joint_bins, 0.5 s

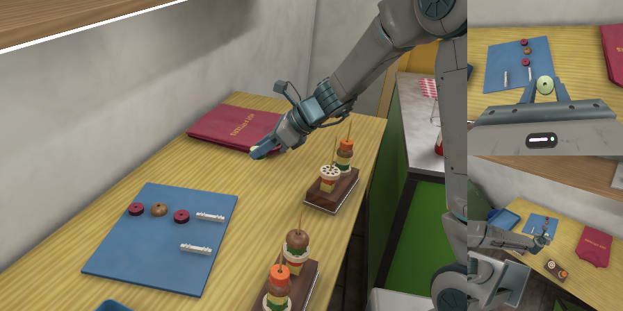R joints 54 20 -7 119 77 39 64, 433 -380 198, 71 -6 -70, -10 -100 -1, 35. Torso joints 499. Base. Camera 312 374 657, 20 -82 -53, -97 -23 0

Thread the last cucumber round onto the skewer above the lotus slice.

154 99 101 147 105 150 133 76 128 128 128 128
